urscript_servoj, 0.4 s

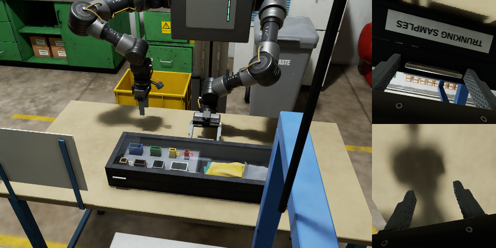R joints 90 37 -126 128 -60 -24 87, 374 -265 99, 5 -1 -100, 100 -2 5, 59. L joints 65 0 -122 92 -53 -97 -6, 541 21 85, 95 -2 -32, 2 100 0, 100. Torso joints 889. Base. Camera 1513 84 884, -80 -11 -60, -14 99 0
servoj([1.5784, 0.6440, -2.2030, 2.2401, -1.0512, -0.4231, 1.5127]) # right
rq_move(119) # right
servoj([1.1401, -0.0077, -2.1254, 1.5981, -0.9172, -1.6957, -0.1058]) # left
rq_move(24) # left
set_torso([0.889])
set_base([0.000, 0.000, 0.0000])

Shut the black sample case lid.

servoj([1.5792, 0.6444, -2.2029, 2.2405, -1.0514, -0.4222, 1.5126]) # right
servoj([1.1388, 0.0061, -2.1327, 1.6311, -0.8275, -1.7167, -0.1898]) # left
rq_move(21) # left
set_base([0.000, 0.000, -0.0001])
